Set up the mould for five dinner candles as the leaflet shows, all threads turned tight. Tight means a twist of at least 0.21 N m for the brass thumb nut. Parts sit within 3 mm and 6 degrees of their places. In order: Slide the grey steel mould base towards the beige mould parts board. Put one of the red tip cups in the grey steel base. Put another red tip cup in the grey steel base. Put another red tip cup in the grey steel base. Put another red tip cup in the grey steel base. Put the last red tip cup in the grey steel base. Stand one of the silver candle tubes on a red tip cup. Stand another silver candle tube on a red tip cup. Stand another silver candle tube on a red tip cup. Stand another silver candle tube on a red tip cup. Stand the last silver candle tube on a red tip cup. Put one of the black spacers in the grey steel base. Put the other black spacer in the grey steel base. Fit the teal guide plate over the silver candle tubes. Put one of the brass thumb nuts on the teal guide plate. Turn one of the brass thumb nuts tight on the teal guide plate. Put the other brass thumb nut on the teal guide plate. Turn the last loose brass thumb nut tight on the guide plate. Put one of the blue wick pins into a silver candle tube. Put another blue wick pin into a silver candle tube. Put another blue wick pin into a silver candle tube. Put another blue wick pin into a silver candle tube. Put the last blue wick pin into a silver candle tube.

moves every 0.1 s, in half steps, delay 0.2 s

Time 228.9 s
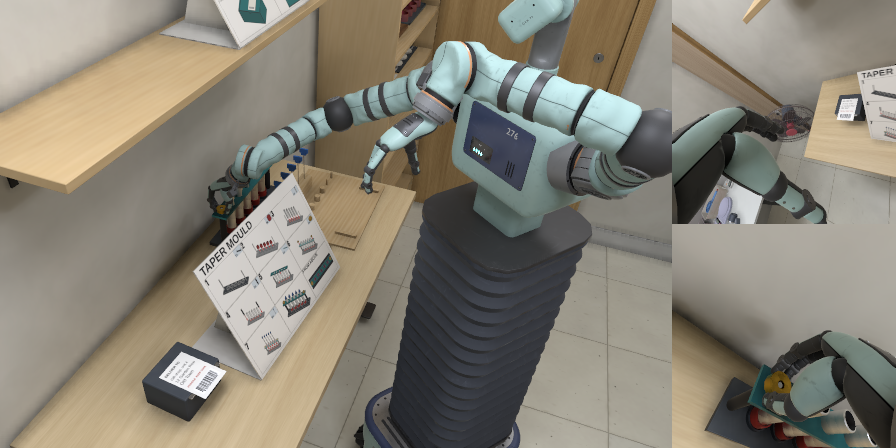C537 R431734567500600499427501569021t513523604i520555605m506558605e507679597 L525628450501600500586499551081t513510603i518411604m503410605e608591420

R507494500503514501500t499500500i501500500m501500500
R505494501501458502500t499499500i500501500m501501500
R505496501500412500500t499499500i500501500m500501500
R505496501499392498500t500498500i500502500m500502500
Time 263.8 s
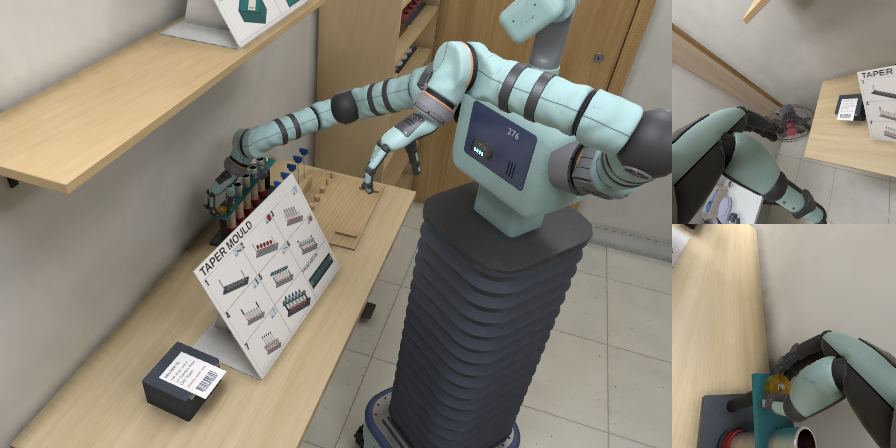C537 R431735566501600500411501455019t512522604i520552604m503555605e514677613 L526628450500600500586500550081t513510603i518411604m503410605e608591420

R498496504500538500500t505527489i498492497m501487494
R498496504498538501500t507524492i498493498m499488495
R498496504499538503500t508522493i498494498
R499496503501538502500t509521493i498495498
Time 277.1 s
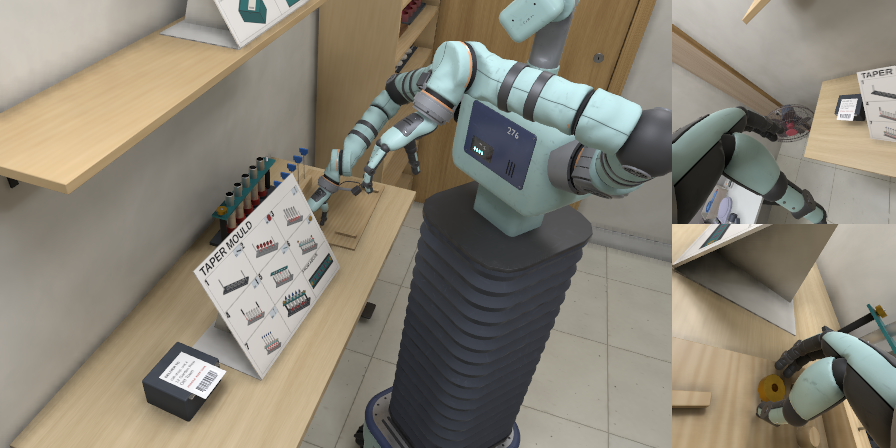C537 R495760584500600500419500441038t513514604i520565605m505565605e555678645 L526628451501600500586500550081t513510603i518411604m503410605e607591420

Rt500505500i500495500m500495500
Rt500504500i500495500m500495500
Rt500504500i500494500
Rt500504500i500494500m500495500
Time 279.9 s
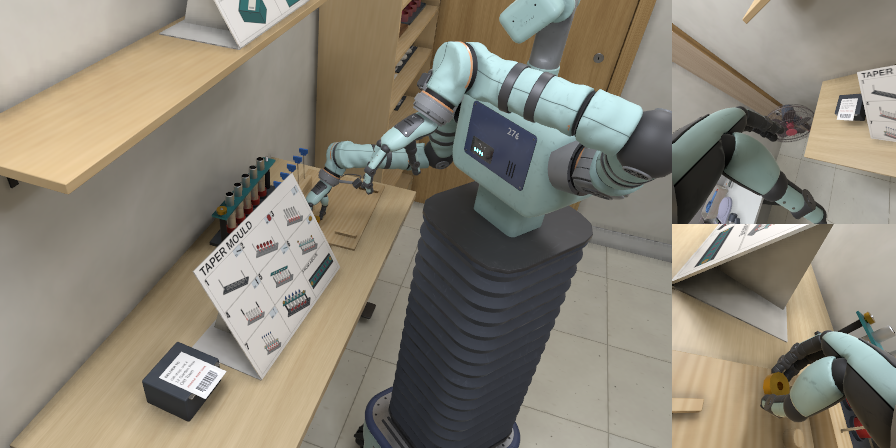C537 R495753584500600500419500441022t513522604i520555605m506557605e583711613 L526628450501600500586499550081t513510603i518411604m503410605e607591420

R500446504501502502500
R496424509501508502500e492492518
R492408518501514502500e484488524
R484404532501514502500e473482537
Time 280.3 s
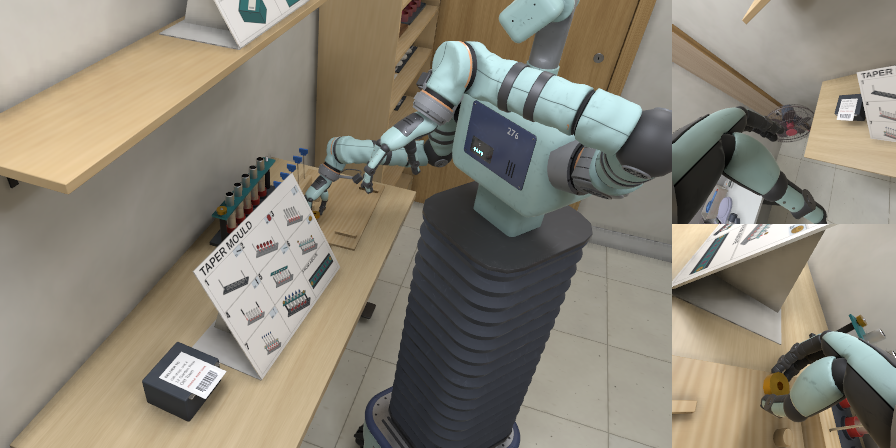C537 R494745585500600500418500442022t513522604i520555605m506557605e582709616 L526628451501600500586500550081t513510603i518411604m503410605e607591420

R474412547501514502500e464476545
R465424562501512502500e460472547
R457438574502510503500e458468543
R450454580502508503500e459470538
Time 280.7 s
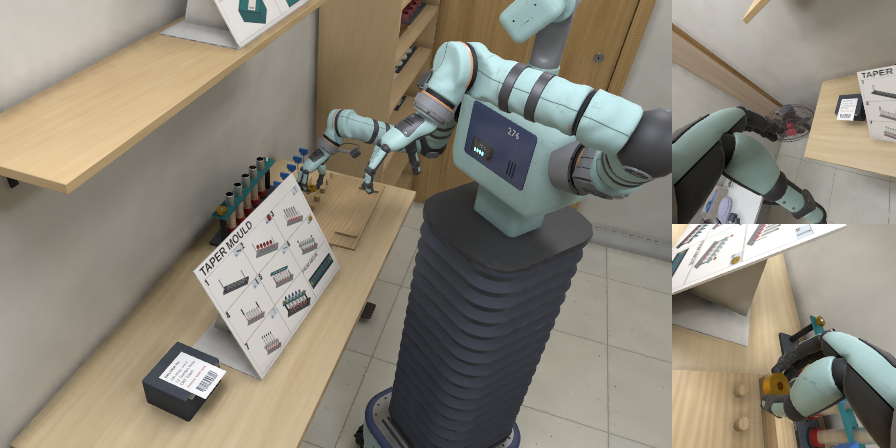C537 R489726594498600501413499451022t513522604i520555605m506557605e574704625 L526628450500600500586500550081t513510603i518411604m503410605e607591420

R446470582e456472528
R442482583504502502500e456476519
R437494583e452480512
R436508581e446484504
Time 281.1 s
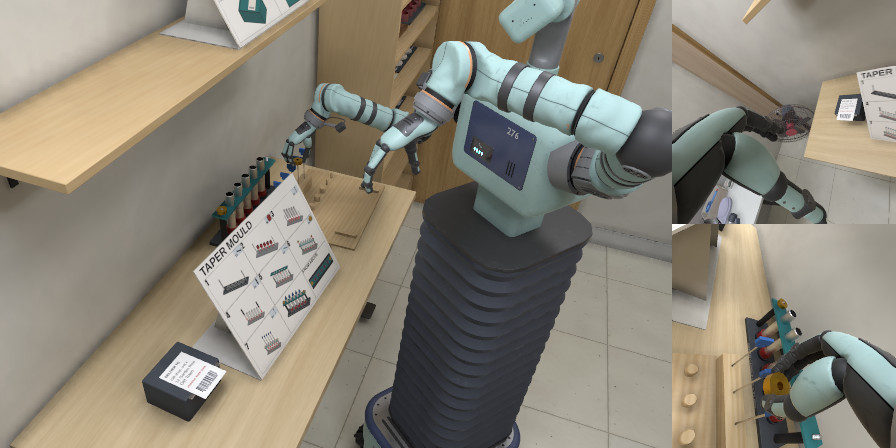C537 R477717612497600502411498455022t513522604i520555605m506557605e565698632 L526628451500600500586500550081t513510603i518411604m503410605e607591420

R436518577e444488496
R440530568
R447540556
R466542536
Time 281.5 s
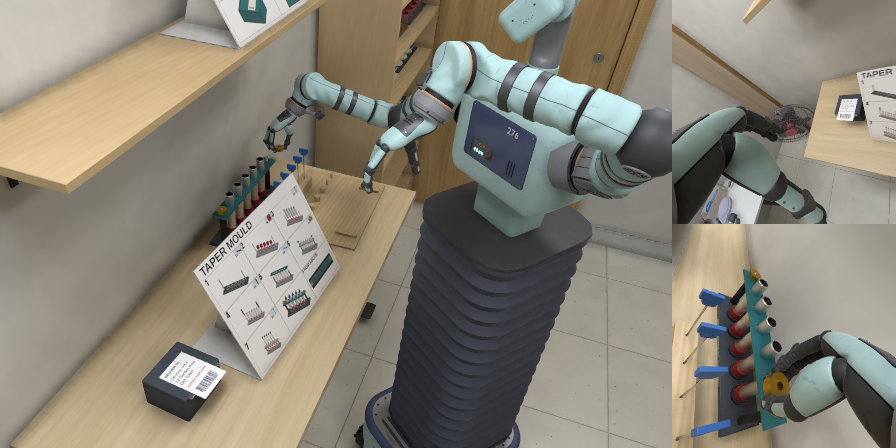C537 R463720630497600502410498456022t513522604i520555605m506557605e552694632 L526628451500600500586500550081t513510603i518411604m503410605e607591420

R482538517
R496522505
R503504501
R504498500501500502500
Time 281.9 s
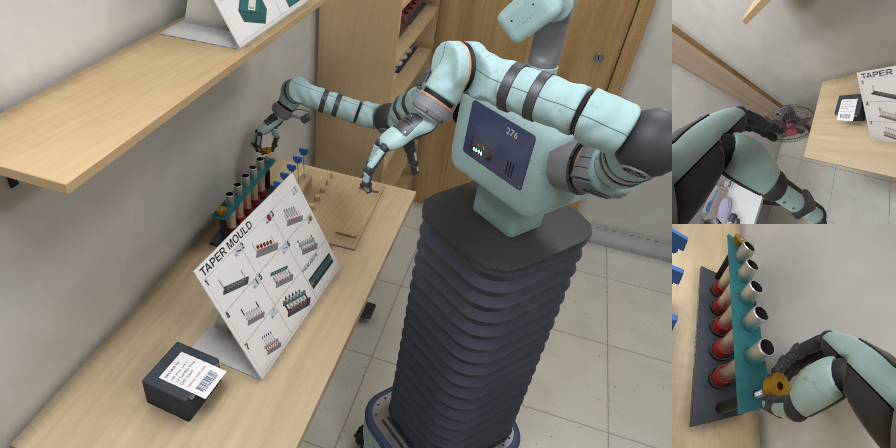C537 R455729637497600503410498456022t513522604i520555605m506557605e546694629 L525628451501600500586500550081t513510603i518411604m503410605e608591420

hold
hold
R503496498503500501500
R505496497504500502500
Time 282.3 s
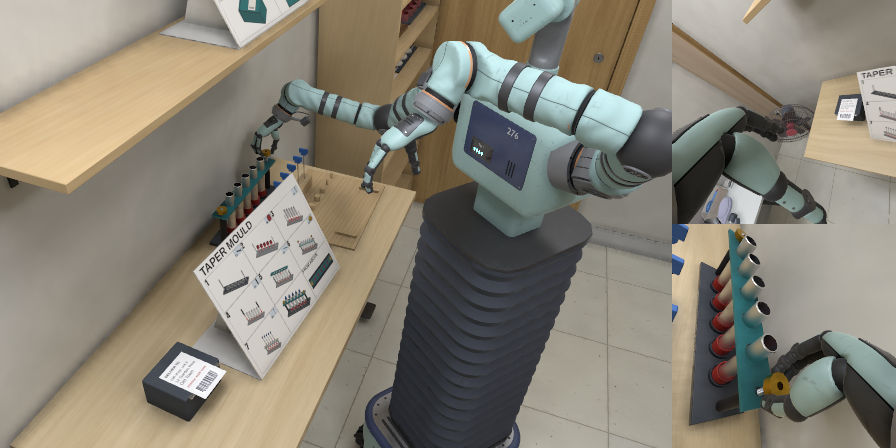C537 R455730637496600503410498456022t513522604i520555605m506557605e546694629 L526628450500600500586500550081t513510603i518411604m503410605e608591420

R505500497
R505504497
R503506498
R502506499
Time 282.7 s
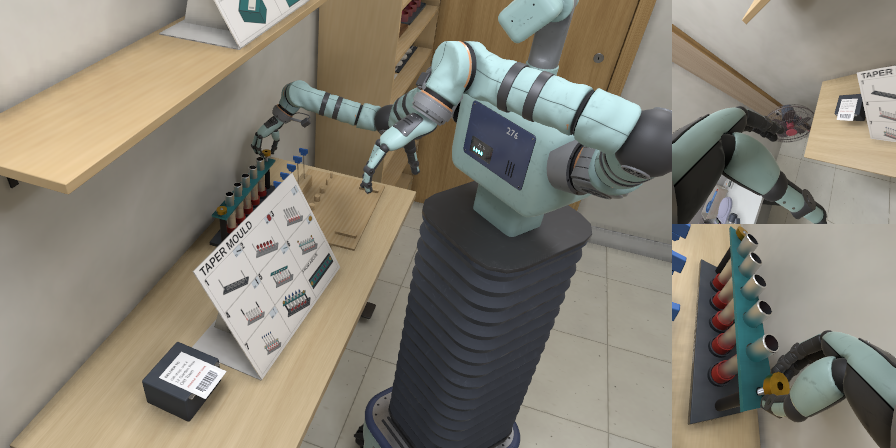C537 R456731637495600505410498456022t513522604i520555605m506557605e547695629 L526628450501600500586499550081t513510603i518411604m503410605e608591420

R502506499t502513497i499494499
R503504501
R503502501
R503500498
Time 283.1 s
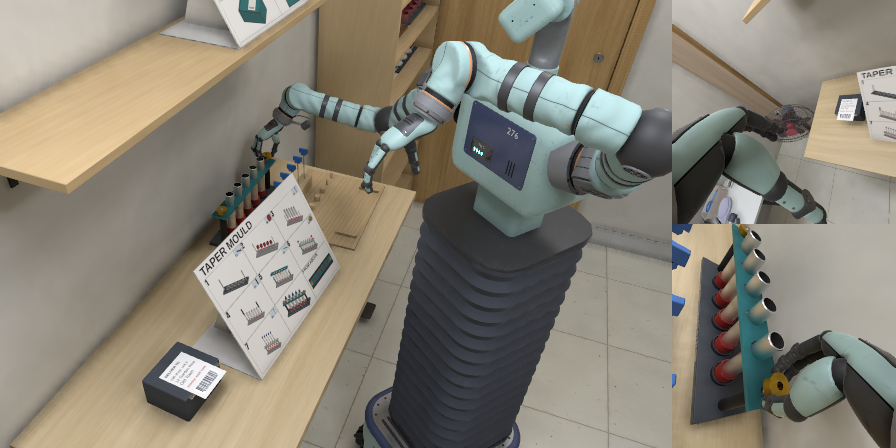C537 R456733637495600505410498456022t513522604i520556605m506557605e547695628 L526628451501600500586500550081t513510603i518411604m503410605e608591420

R503498498
hold
hold
R502498499500546500500t502523492i498489496m499490496e518522483
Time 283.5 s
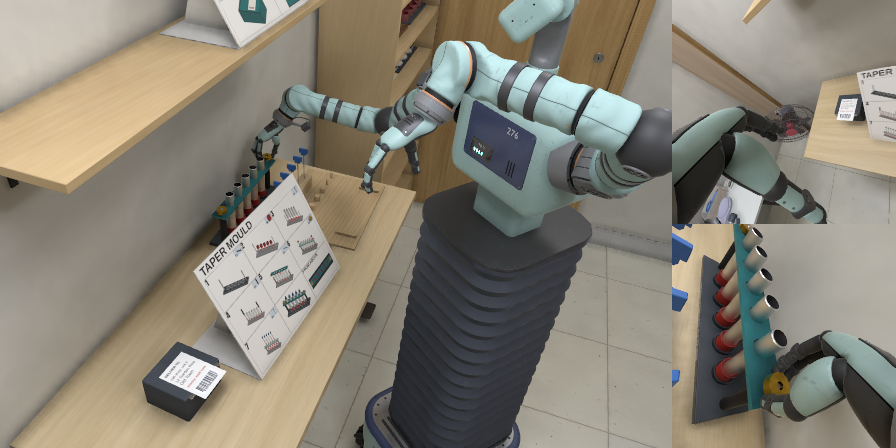C537 R456733637495600505410498456022t513522604i520556605m506557605e547696628 L526628451501600500586500550081t513510603i518411604m503410605e608591420

R502498499500592500500t504534484i498482493m499483493
R502498496499606503500t505538481i497481492m499482492e511548440
R501498497499608503500t505538481i497479492m499481492
R499496498500610500500t506537481i496480492
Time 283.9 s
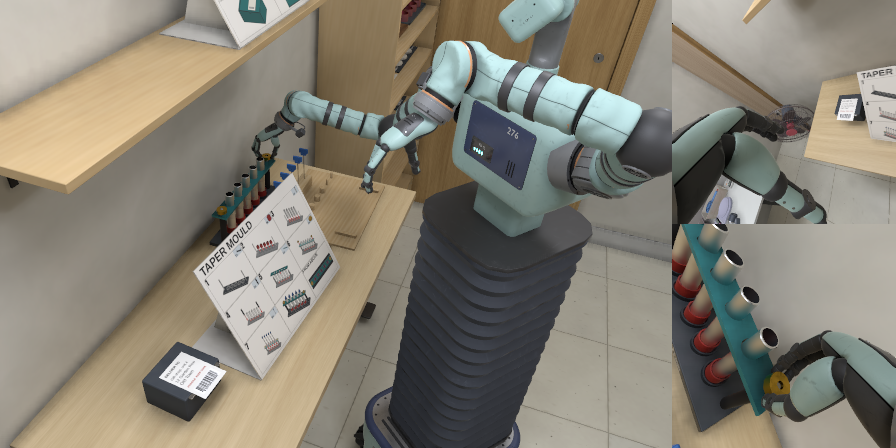C537 R456734637498600506400498509020t512523604i521555605m506557604e550703621 L526628450501600500586500551081t513510603i518411604m503410605e608591420

R500496500500612500500
R500498500503610501500
R500498500502602499500t506530487i496485495m500486494
R502496499502564499500t502511497i499495498m500495498
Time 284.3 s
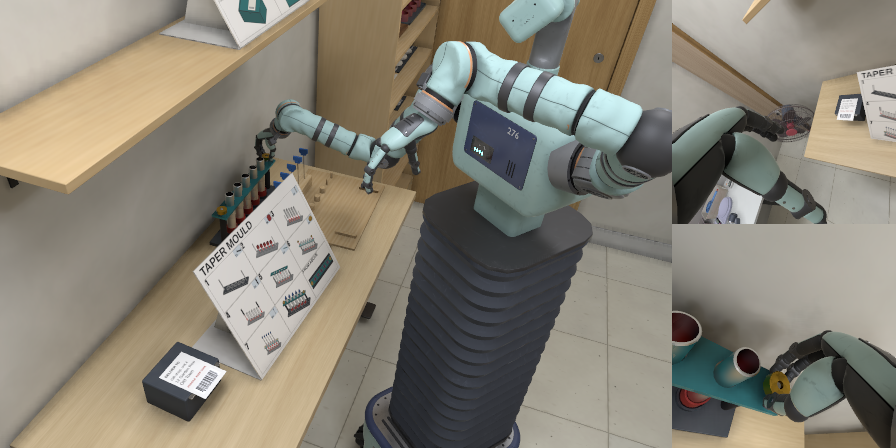C537 R455734637503600505440498580019t511523604i522554605m504555605e539707600 L526628450501600500586499550081t513510603i518411604m503410605e607591420

R502496499502522499500t500499500i501500500m500501500
Ri501501500m500501500
R504496500501494502500t500499500i500502500m500501500
R504498500496454505500t500499500i500502500m500502500
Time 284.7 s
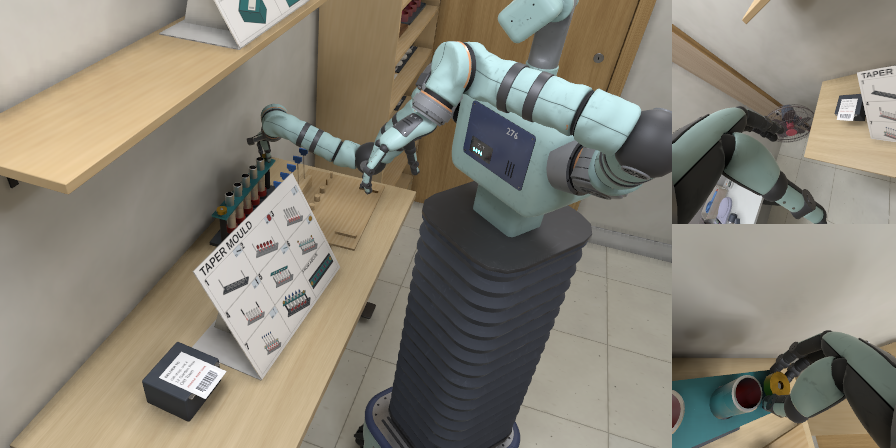C537 R455734637505600504465498594023t511521604i523555605m504557605e532705593 L526628451501600500586500550081t513510603i518411604m503410605e608591420

R504498500490412506500t500495500i500505500m500505500e571518577
R504494500491394505500t501496500i499504500m501505500
R505494501497390502500i498503500m501503500
R504496502498390501500t501500500m501500500
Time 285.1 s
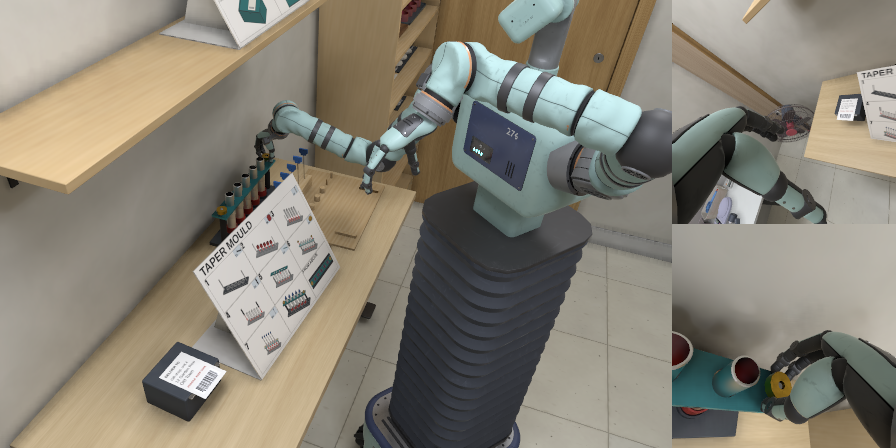C537 R455734636501600501421500561031t511517604i522560605m504562605e544708606 L526628450501600500586499550081t513510603i518411604m503410605e608591420

R503496501498390501500t501501500m500498500
R502496499498390501500i499500500e491452563
R502494499498398501500t501503500i499497500m500498500
R502492499498438501500t500505500i500495500m500495500
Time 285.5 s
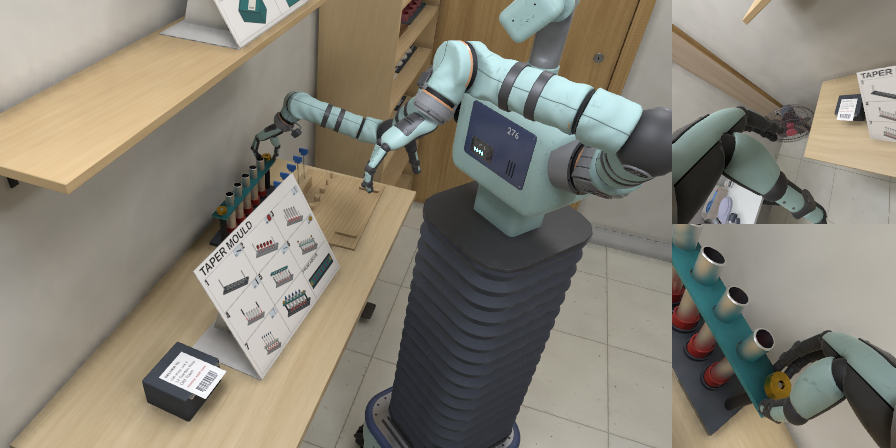C537 R456734637500600501404501473031t512517604i520561605m505561605e547699624 L526628451500600500586500550081t513510603i518411604m503410605e607591420

R502492499498478501500i500495500
Rt500504500m500496500
R503496501500508500500t501510498i499496499m500497499
R503496501500548500500t503525491i498490496m500490495
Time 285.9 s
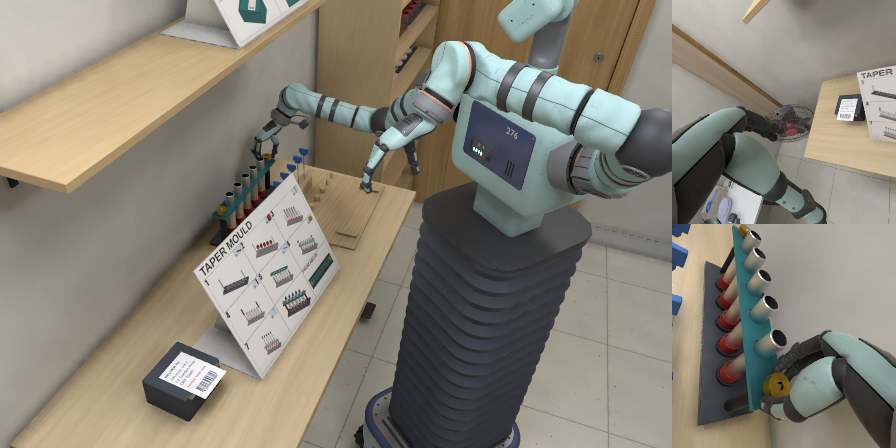C537 R455734637500600500411500455024t512520605i520556605m505557605e544695627 L525628450501600500586499550081t513510603i518411604m503410605e608591420

R503496498500588500500t504534485i498484494m499485493e533540469
R503496498499604503500t503530487i498485495m500487494
R501496497499608503500t504530487i498484495m500485494
R499496498500608500500t503527489m500486495e471538415
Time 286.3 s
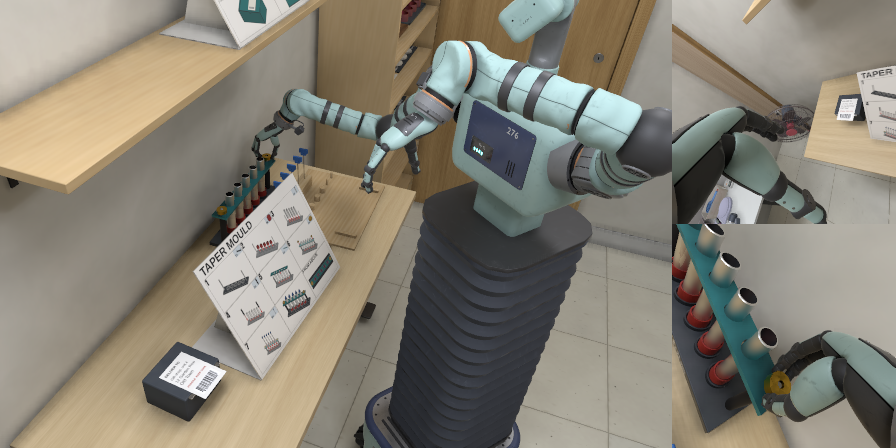C537 R456734637500600500400500509020t512524604i521556605m504557605e549702621 L526628451501600500586500550081t513510603i518411604m503410605e608591420

R500496500500610500500t503525491i497486496m499487496
R500496500500610500500t503521493i497490497m500490497
R502496499502602499500t502514496i498493498m500494498
R503496498502562499500t501505499i500498499m500498499
